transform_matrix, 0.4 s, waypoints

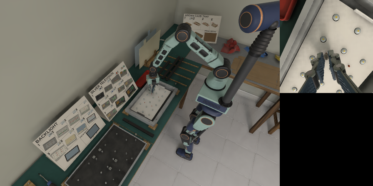R 473 125 45, 0 0 -100, -70 -71 0, 12. Base. Camera 15 1049 1226, 34 -55 -76, -84 -54 0
matrix: 0.713 -0.701 -0.002 0.473 -0.701 -0.713 0.003 0.125 -0.003 -0.001 -1.000 0.045; gripper: 0.012
base: 0.000 0.000 0.000

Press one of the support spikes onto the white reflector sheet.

matrix: 0.714 -0.701 -0.002 0.473 -0.701 -0.714 0.003 0.125 -0.003 -0.001 -1.000 0.032; gripper: 0.000
